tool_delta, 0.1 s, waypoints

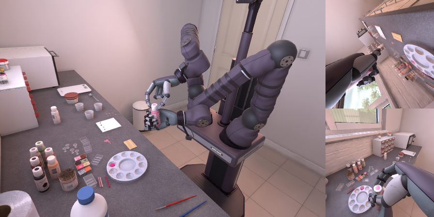R -16 342 661, -31 82 -49, -86 -3 50, 20, tips 15 24 140, 23 58 140, 6 59 140, -9 35 61, -22 34 55. L -54 428 610, -79 8 -61, 60 -13 -79, 0, tips 60 -114 87, 22 -44 80, 5 -36 73, -11 -36 75, -28 -44 83. Camera 594, 3 47 88, 100 -5 0

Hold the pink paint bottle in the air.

R500501501500500501485t502508498i500499500m501498499r500500499l500500500 L500498503500499499500t500500500i500501496m500499495r500500496l500500499
